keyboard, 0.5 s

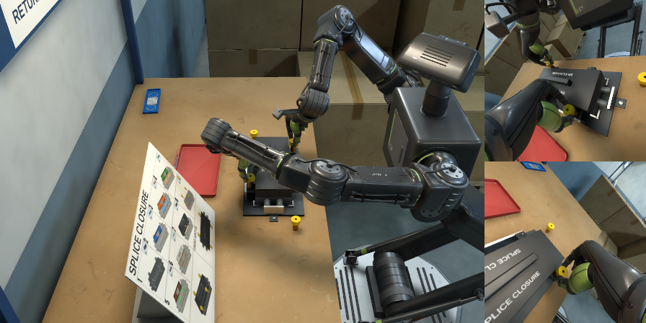R 137 903 1219, 0 100 0, -28 0 96, 9, tips 15 29 124, 15 63 125, 7 44 71, -10 40 63, -21 39 57. L 0 903 1053, 0 100 0, -69 0 -73, 10, tips 15 -29 124, 15 -64 125, 6 -43 71, -10 -40 63, -21 -39 57. Base. Camera 996, -2 63 78, 100 2 0

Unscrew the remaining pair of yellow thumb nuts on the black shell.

R> q43 x9 thumb 0 2 0 index 0 -2 0 middle 0 0 -4 ring 0 0 -5 little 0 0 -2 L> a1 s1 q44 x10 thumb 0 -1 -1 middle 0 0 -4 ring 0 0 -5 little 0 -1 -3
